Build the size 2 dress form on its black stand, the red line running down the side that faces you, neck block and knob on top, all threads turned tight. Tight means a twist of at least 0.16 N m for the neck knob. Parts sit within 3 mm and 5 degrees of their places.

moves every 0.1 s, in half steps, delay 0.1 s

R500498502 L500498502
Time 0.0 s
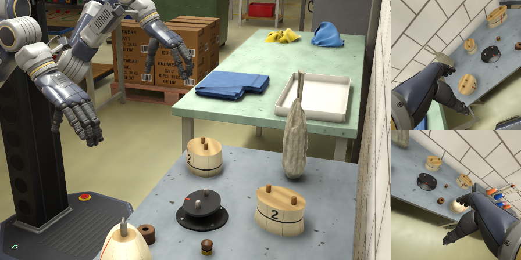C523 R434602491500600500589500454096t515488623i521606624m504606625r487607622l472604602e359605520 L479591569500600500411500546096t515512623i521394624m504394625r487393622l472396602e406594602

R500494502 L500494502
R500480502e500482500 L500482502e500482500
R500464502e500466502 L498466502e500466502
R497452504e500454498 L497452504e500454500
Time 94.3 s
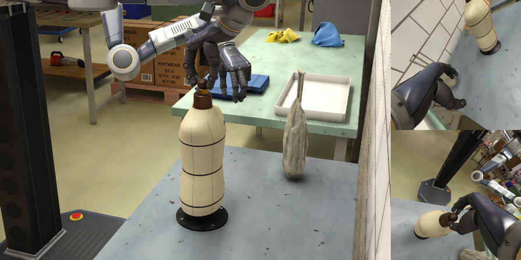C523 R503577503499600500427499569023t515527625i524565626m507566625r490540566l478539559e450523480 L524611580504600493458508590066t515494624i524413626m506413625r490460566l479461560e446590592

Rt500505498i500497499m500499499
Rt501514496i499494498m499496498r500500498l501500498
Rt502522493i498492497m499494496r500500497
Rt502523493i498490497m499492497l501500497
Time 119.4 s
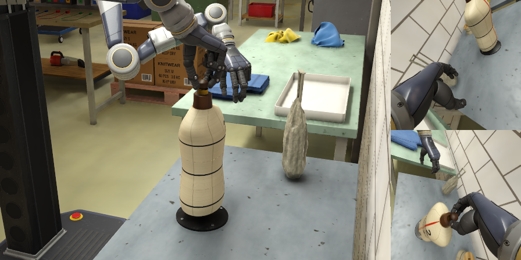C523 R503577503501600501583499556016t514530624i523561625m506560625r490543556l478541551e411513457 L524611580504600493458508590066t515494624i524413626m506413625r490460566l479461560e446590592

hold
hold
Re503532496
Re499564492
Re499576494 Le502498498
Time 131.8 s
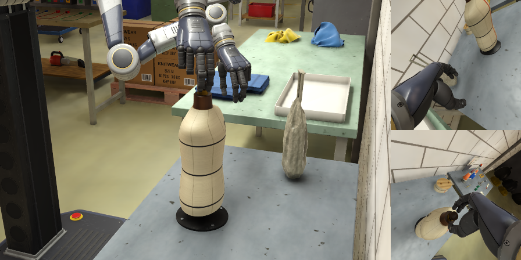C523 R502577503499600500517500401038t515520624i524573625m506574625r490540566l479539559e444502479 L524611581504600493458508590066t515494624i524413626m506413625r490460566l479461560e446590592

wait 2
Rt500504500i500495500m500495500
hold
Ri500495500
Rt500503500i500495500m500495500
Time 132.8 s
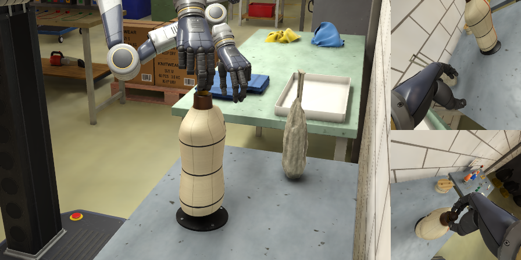C523 R502577503500600500517500401023t515527624i524565626m506565625r490540566l479539559e444501479 L524611580504600493458508590066t515494624i524413626m506413625r490460566l479461560e446590592

Rt500504500i500501500m500498500
Rt500499500i500498500
Rt501511497i499492498m500494497r500500499l500500499
Rt502523492i498486495m500488494r500500497l500500497
Rt503532486i497482493m499484492
Rt502525491i498486496m499488495r500500497l501501497
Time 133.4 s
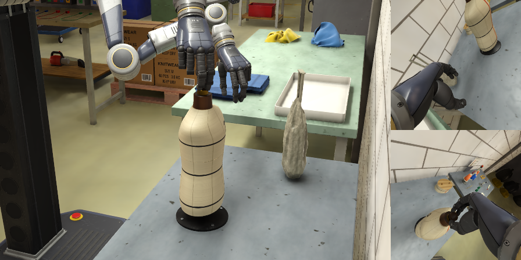C523 R502577503500600500517500401017t515530624i524563625m506562625r490540564l478539557e444502479 L524611580504600493458508590066t515494624i524413626m506413625r490460566l479461560e446590592

R499498504500506498500t502521493i498488496m500490496r500500497l501501498
R498498502500520500500l501501498
R498498502500530500500r500500497l500500498
R499498504498534500500
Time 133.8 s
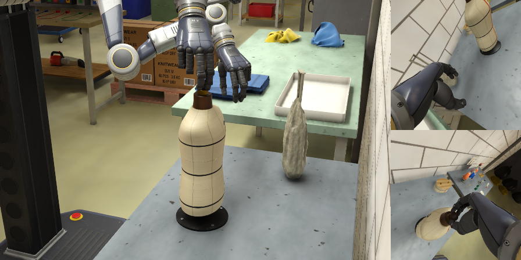C523 R502577503500600500507500400017t514531624i524562625m506562625r490540561l479540555e446503481 L524611580504600493458508590066t515494624i524413626m506413625r490460566l479461560e446590592

R497498504500528500500t505524491i498487496m499487495r500501497l500500498
R498498502500514500500t507527489i497486495m499485493r500501497l500501498
Rt509530487i497485494m499483492l500501498
Rr500501498
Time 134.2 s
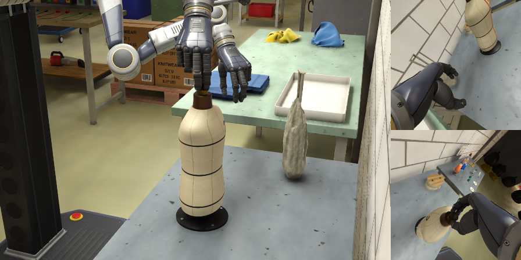C523 R502577503500600500491500400016t511531623i524562625m507562625r490541558l478541552e448505482 L524611580504600493458508590066t515494624i524413626m506413625r490460566l479461560e446590592

R498498502l500501499
Rt509529487i496484494r500501499
R498498502500510500500e507498509
R498498502500530500500e516506517
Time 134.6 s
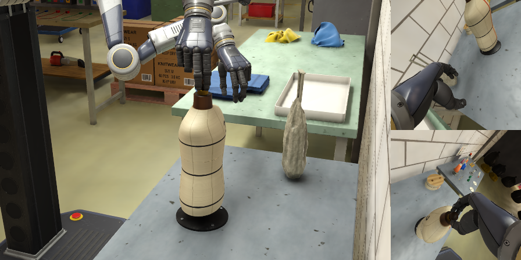C523 R502577503500600500491500400016t512531623i525562625m507562625r490542556l478542551e448504483 L524611580504600493458508590066t515494624i524413626m506413625r490460566l479461560e446590592

R498498502500536500500t510530487r499502499
R498498502500522500500
Rt514530487i497485494
hold
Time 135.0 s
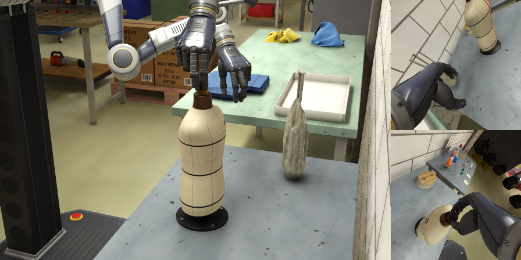C523 R502577503500600500473500404016t510531623i524562625m508562625r490543556l478542551e450506485 L524611581504600493458508590066t515494624i524413626m506413625r490460566l479461560e446590592

hold
hold
Rt514530487e503526492
Re503548484
Re503556484
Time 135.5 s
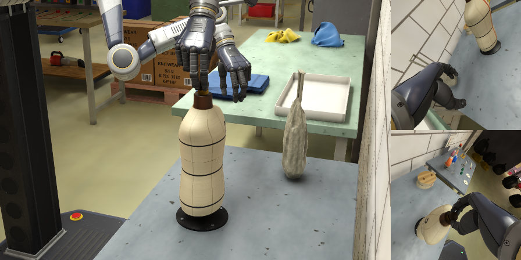C523 R502577503500600500473500404016t512531623i525562625m508562625r489543556l478542551e450511483 L524611581504600493458508590066t515494624i524413626m506413625r490460566l479461560e446590592

Rt510523491i497487495m498489494e504550490
Rt502508498i499495499m499497499
Rt498499500i499500500m501503501e502498502
Rt499498500i500501500m501505501
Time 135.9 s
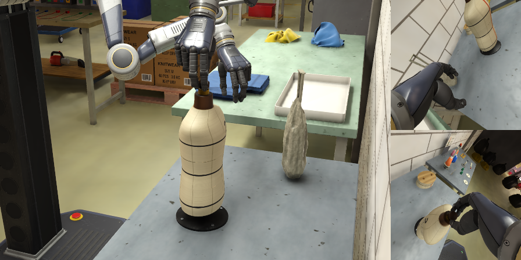C523 R502577503500600500473500404016t513531623i525564626m506560624r489543556l478542551e450516481 L524611580504600493458508590066t515494624i524413626m506413625r490460566l479461560e446590592

R500498502t500497500i500502500m501505501
Rt500496500i500503500m501505500
Rt501488501i499512500m500513500r500498504l501498503
Rt502481501i499519500m500520500l500499503
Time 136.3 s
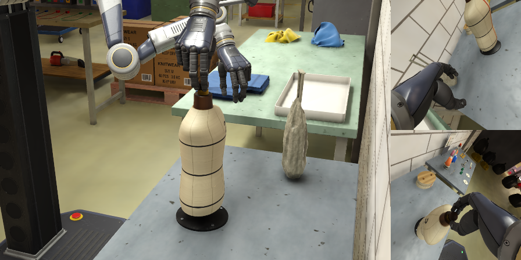C523 R502577503500600500472500404024t512527624i525567626m508566625r489543556l478542551e451516482 L524611580504600493458508590066t515494624i524413626m506413625r490460566l479461560e446590592

Rm499517500r500498507l500499504
Ri499509499m499509500r500500504l500499502
Rt501497500r500500503l501498504
Rr500500502
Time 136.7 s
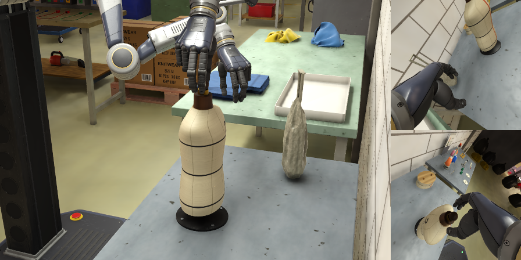C523 R502577503500600500472500404060t514510625i524584625m507584625r490541562l478540555e451516482 L524611581504600493458508590066t515494624i524413626m506413625r490460566l479461560e446590592

Rr500500502l501499504
Rr500500502l501500502
Rr500500502
hold
R498496502r500499501
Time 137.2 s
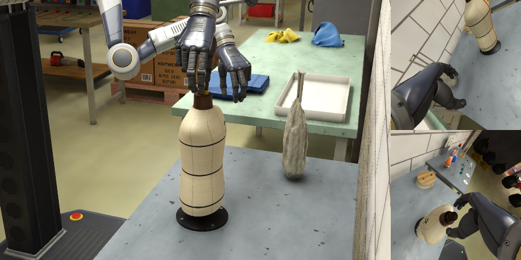C523 R502577503500600500472500404060t515509625i523585625m507584625r490541565l479539559e451516482 L524611581504600493458508590066t515494624i524413626m506413625r490460566l479461560e446589592

R498484502
R498468500
R492446497500496500500e490466498
R485430493500490500500e479446493
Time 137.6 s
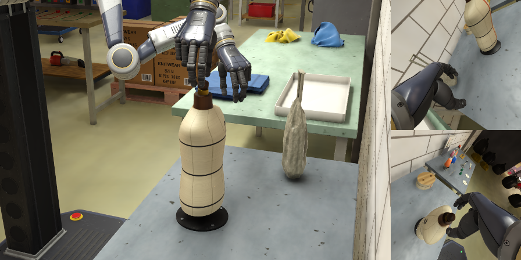C523 R502572503500600500473500404060t515509625i523585625m507584625r490540566l479539559e450514482 L524611581504600493458508590066t515494624i524413626m506413625r490460566l479461560e446589592

R466434484500474500500e456442473
R445450475500458500500e431458448
R436470471500450500500e423492435
R453486478500464500500e445512451
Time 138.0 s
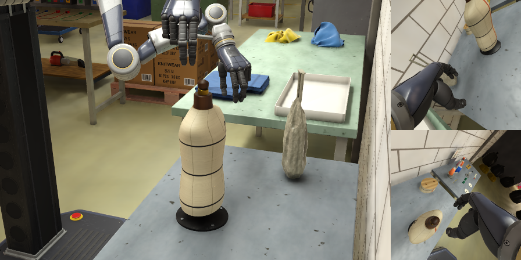C523 R492559498500600500501500400060t515509625i523585625m507584625r490540566l479539559e436503472 L524611581504600493458508590066t515494624i524413626m506413625r490460566l479461560e446590592

R481496491500484500500
R498500502
hold
hold
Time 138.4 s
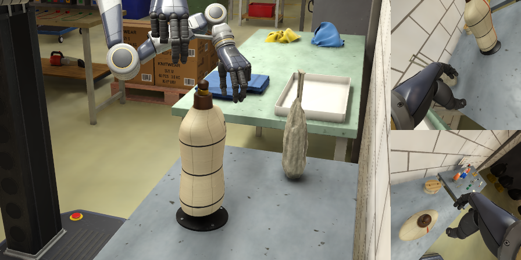C523 R490559497500600500508500400060t515509625i523585625m507584625r490540566l479539559e433505469 L524611581504600493458508590066t515494624i524413626m506413625r490460566l479461560e446590592

R498498502
hold
hold
hold
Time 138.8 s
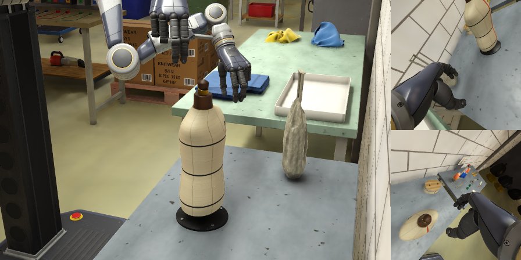C523 R490559497500600500508500400060t515509625i523585625m507584625r490540566l479539559e433505469 L524611580504600493458508590066t515494624i524413626m506413625r490460566l479461560e446590592

hold
hold
hold
hold
